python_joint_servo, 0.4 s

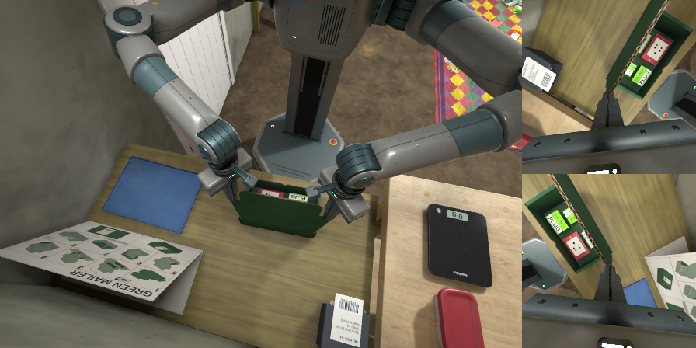R joints 101 22 -103 87 -84 78 6, 681 -85 179, 9 1 -100, 85 -52 7, 2. L joints 107 35 -112 99 -83 74 17, 648 191 178, 9 1 -100, -70 -71 -7, 2. Torso joints 722. Base. Camera 897 99 896, -39 -16 -91, -32 95 -3
right.servo_j([1.755, 0.387, -1.804, 1.524, -1.473, 1.367, 0.098])
right.gripper.move(0.002)
left.servo_j([1.860, 0.602, -1.947, 1.724, -1.452, 1.297, 0.298])
left.gripper.move(0.002)
torso.move(0.722)
base.move(0.000, 0.000, 0.000)

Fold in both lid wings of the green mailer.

right.servo_j([1.774, 0.417, -1.827, 1.697, -1.581, 1.295, 0.788])
right.gripper.move(0.003)
left.servo_j([1.895, 0.601, -1.992, 1.876, -1.573, 1.223, 0.992])
left.gripper.move(0.003)
torso.move(0.721)
